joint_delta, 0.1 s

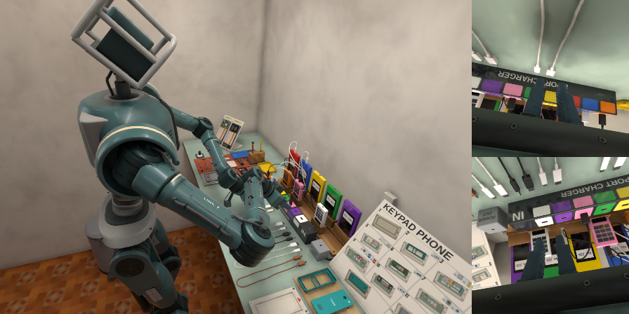R joints 57 37 -83 108 17 -73 -102, 530 -126 942, 70 -1 -71, 0 100 -1, 18. L joints 59 17 -103 94 10 -75 -80, 487 19 854, 71 1 -71, 0 100 1, 20. Torso joints 490. Base. Camera 93 -766 1584, 29 81 -51, 95 -32 3

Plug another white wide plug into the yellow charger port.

R500500500500500500501500 L497496500483499513499500 B500500500
